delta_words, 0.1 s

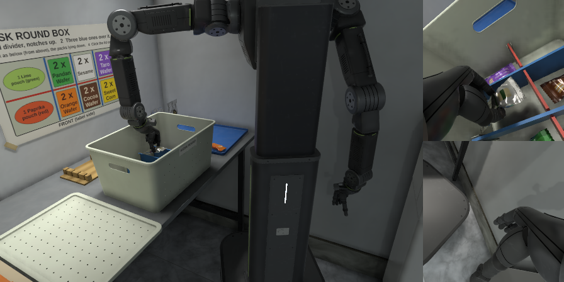R 502 745 957, 0 98 -21, -3 21 98, 81, tips 13 -10 103, 18 89 104, 3 90 105, -11 90 102, -24 88 86. L -246 503 1064, 7 98 -16, -32 -13 -94, 9, tips 13 -24 104, 13 -54 105, 5 -37 61, -8 -34 54, -17 -33 49. Base. Camera 1317, -1 41 91, 100 3 0

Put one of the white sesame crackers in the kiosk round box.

R right 0t500500500i500500500m500500500r500500500l500500500 L down 33 near 1 tipaway 0 close 1t500500499i500501500m500500500r500500499l500500500 B500500500
